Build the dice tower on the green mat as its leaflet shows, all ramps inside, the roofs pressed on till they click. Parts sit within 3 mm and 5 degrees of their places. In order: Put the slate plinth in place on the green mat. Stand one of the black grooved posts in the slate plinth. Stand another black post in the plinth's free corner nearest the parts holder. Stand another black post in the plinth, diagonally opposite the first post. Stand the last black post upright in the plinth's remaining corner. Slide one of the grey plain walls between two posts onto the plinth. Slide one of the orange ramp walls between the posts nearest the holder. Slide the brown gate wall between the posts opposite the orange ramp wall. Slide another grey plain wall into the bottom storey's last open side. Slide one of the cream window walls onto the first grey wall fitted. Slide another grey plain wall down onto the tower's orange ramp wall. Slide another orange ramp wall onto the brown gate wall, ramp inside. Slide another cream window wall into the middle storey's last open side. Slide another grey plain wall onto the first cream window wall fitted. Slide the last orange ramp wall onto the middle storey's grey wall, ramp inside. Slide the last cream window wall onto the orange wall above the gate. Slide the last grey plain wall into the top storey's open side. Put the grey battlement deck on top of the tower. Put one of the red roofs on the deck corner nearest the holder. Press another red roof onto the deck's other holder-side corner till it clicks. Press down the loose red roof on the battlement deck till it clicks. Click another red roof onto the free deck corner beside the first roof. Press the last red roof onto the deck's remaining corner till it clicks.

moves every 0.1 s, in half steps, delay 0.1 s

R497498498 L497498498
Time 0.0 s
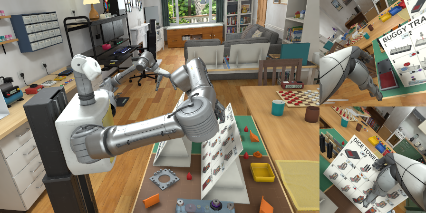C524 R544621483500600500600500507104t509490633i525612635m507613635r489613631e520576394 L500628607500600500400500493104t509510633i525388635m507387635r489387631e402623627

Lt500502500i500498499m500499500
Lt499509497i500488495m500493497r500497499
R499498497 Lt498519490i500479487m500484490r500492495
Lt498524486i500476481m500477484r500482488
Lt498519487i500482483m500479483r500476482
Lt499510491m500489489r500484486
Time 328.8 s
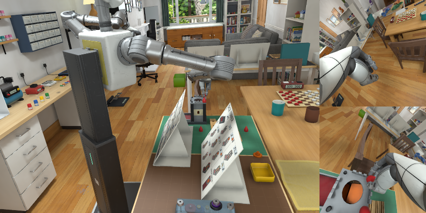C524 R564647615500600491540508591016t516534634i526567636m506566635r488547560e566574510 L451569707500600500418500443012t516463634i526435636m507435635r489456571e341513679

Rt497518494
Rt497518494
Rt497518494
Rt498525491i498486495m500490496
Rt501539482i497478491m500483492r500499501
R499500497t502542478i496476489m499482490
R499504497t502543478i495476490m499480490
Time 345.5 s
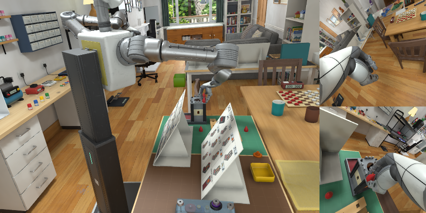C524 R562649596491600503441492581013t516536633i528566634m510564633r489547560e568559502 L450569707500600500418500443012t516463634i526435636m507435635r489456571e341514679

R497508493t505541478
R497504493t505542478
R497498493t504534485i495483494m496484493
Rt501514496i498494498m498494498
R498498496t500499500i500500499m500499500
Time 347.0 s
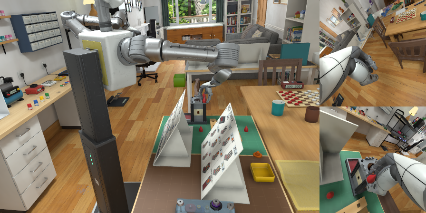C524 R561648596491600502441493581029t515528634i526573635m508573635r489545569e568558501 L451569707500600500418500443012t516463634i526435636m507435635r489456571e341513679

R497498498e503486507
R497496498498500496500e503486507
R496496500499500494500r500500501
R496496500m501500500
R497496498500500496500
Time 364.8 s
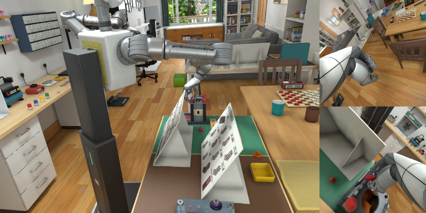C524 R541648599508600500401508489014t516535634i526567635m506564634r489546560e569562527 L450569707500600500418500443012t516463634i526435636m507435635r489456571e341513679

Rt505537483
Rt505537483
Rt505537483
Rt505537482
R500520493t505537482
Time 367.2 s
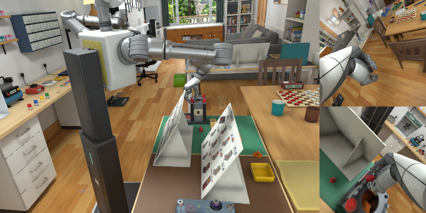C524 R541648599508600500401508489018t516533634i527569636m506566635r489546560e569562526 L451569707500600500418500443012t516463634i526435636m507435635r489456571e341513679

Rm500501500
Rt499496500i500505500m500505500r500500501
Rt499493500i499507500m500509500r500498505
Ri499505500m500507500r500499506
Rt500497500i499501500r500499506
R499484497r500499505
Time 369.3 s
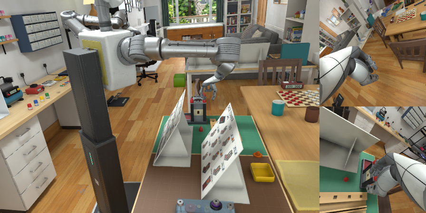C524 R562645580501600499417502555037t514524634i526577635m507577635r489543571e567555494 L451569707500600500418500443012t516463634i526435636m507435635r489456571e341513679

R448604455503518499500e487542475
R452598460502516501500e488548482
R464584472502510501500e492542495
R483560486e496536507
R495536497
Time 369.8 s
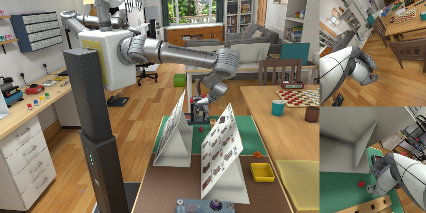C524 R551671571500600500425500566037t514524634i526577635m507577635r489543571e564565491 L451569706500600500418500443012t516463634i526435636m507435635r489456571e341513679

hold
hold
R497498498
hold
R497504501
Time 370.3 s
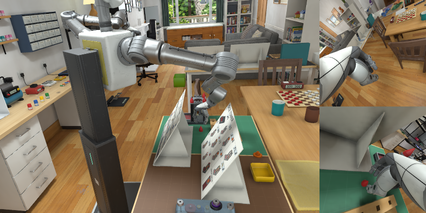C524 R551674571500600500425500566037t514524634i526577635m507577635r489543571e564567491 L451569707500600500418500443012t516463634i526435636m507435635r489456571e341513679

R498512503500502500500
R498520503
R498524503
R497526501501500498500
R498532499
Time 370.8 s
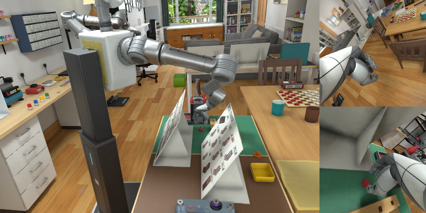C524 R550679572500600500426500567037t514524634i526577635m507577635r489543571e564571493 L451569707500600500418500443012t516463634i526435636m507435635r489456571e341513679

R498534499
R498530499
R498522499
hold
hold
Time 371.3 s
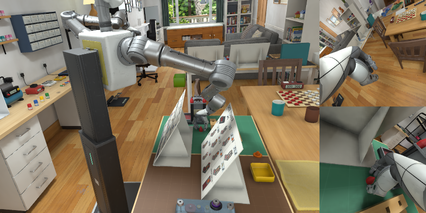C524 R550687572500600500425500567037t514524634i526577635m507577635r489543571e563576495 L451569707500600500418500443012t516463634i526435636m507435635r489456571e341513679

Ri500498500m500499500
Rt501504501i500495500m500495500
Rt501507501i500492500m500492500
Rt502510500i500490500m500490500
Rt502511500i500495500m500490500
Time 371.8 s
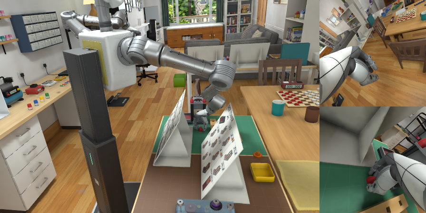C524 R550687572500600500425500567022t515531634i526569636m507569635r489543571e563576495 L451569707500600500418500443012t516463634i526435636m507435635r489456571e341513679

Rt501504500i500495500m500495500
Rt500503499i499497499m500499499
Rt501510496i499494498m500496497r500501498
R501498498t501515495i499493497m500494497r500500497
R499488497t501515496r500500497
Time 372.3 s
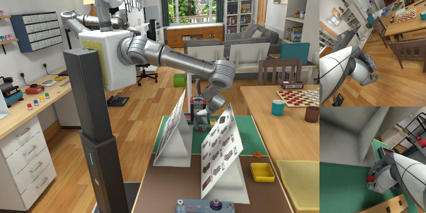C524 R550686572500600500425500567017t516533634i526566635m507566635r489544569e563576495 L451569707500600500418500443012t516463634i526435636m507435635r489456571e341513679

R498478499t501515496i499492498m500493498r500500497
R498482499t501515496i498492498r500500497
Rt501515495r500500497
Rt501516495m499493497r500501497
Rt501516495i499491497r500501497
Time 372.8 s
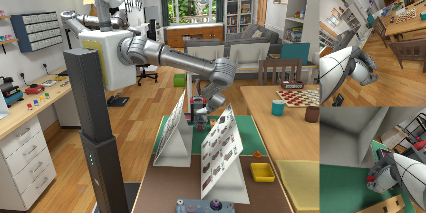C524 R550684572501600500425500567017t516533634i526566636m507566635r489544564e563574494 L451569707500600500418500443012t516463634i526435636m507435635r489456571e341513679

R498494499t501517495r500501497
R498472499t501517495i498491497m500493497e506478499
R498446499t501517495m500492497r500501498e508460491
R499416497t501518494i498491497e508446481
R499394497t502519494i498490497m500492496r500501499e506432476
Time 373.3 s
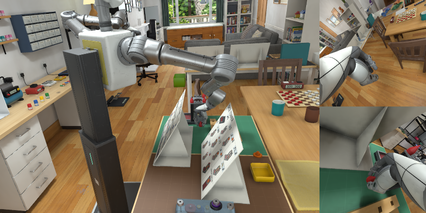C524 R551673572501600500425500567016t516533634i526566635m506566635r489546561e564566491 L451569707500600500418500443012t516463634i526435636m507435635r489456571e341513679

R498382499t502520494e503428473
R497382501t501520494e500426474
R497382508499502502500t501520494
R496386521499504502500t501519494
R491410554499506502500t501519494
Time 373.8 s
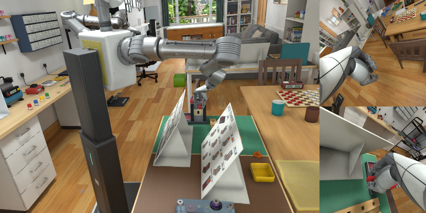C524 R550641574501600500426501568016t516534634i525566636m507566635r489546560e564547484 L451569707500600500418500443012t516463634i526435636m507435635r489456571e341513679

R486438584500510500500t501519494
R483468608498514499500t501519494e526506581
R480490616498514499500t501519494e525518597
R480506618501514498500t501519494e520528601
R480518611501514498500t501519494
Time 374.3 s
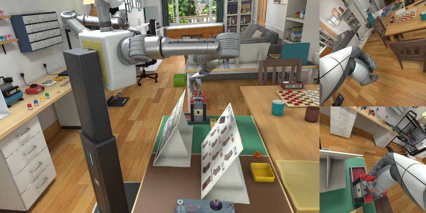C524 R546634602502600498435502576016t516534634i525566636m507566635r489546560e570549505 L451569707500600500418500443012t516463634i526435636m507435635r489456571e341513679

R482530593501512498500t501519494
R487536572502510497500t501519494
R491538540t501519494
R498536511t501519494m500492497
R499524497503502499500t501519494
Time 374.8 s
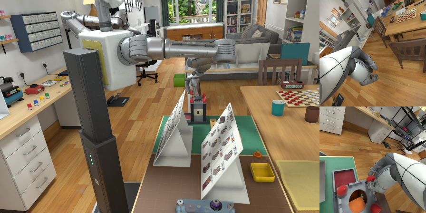C524 R543643619503600498440504580016t516534634i525566636m507566635r489546560e570558521 L451569707500600500418500443012t516463634i526435636m507435635r489456571e341513679

Rt501519494
Rt501519494
Rt501519494
Rt501519494
Rt501519494
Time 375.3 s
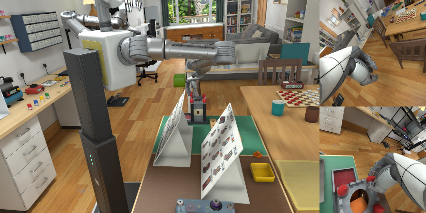C524 R543644619503600499441503580016t516534634i525566636m507566635r489546560e570559520 L451569707500600500418500443012t516463634i526435636m507435635r489456571e341513679

R502500497t500519494
R502500497497500501500t500519494
Rt500519494
R500500500499500502500t500519494
R501500498499500502500t500519494
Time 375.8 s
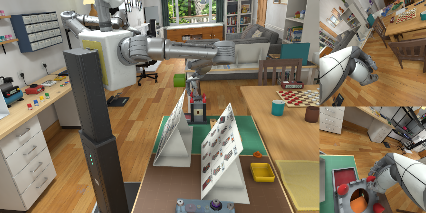C524 R544645619502600497441504580016t516534634i525566636m507566635r489546560e570559521 L451569707500600500418500443012t516463634i526435636m507435635r489456571e341513679

R499502497497500501500t500519494
R499504497t500519494
R499510497t500519494
R499512497t500519494
R499508497t500519494
